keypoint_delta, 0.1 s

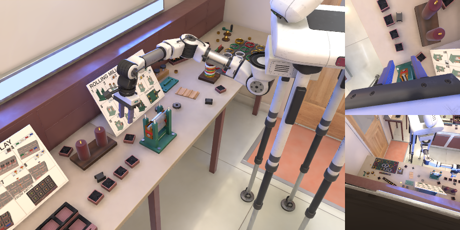R -196 854 953, -11 98 -13, -74 1 67, 43. Base. Camera 1110, 0 66 75, 100 0 0

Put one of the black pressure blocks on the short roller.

R467518465481497488486495493 B500500500
